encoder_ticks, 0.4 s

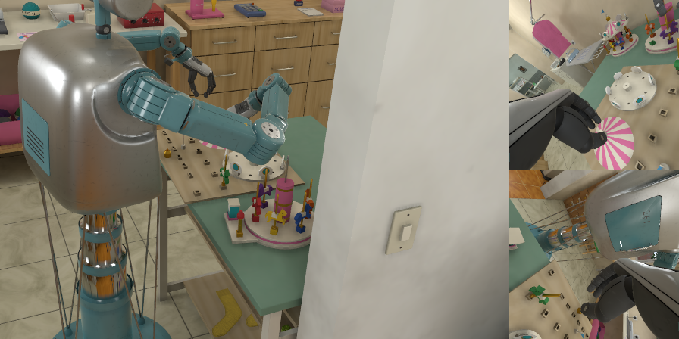R joints 65 27 -62 84 109 -90 -121, 424 -46 232, 15 51 -85, -96 28 0, 22, tips 15 29 124, 21 65 126, 3 66 126. L joints 54 56 -51 99 70 -58 -1, 527 270 220, 4 0 -100, -81 58 -3, 18, tips 15 -30 124, 21 -63 125, 4 -63 125. Torso joints 392. Base. Camera -609 -1416 1084, 56 67 -50, 79 -61 7
2788,2351,1346,3007,3289,1027,666,22,15,29,124,21,65,126,3,66,126,2664,2689,1466,3180,2840,1386,2033,18,15,-30,124,21,-63,125,4,-63,125,392,0,0,2048

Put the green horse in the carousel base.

2731,2319,1323,2936,3249,1055,567,22,15,28,124,21,65,126,3,66,126,2663,2689,1465,3179,2841,1387,2031,18,15,-30,124,21,-63,125,4,-63,125,392,0,0,2048
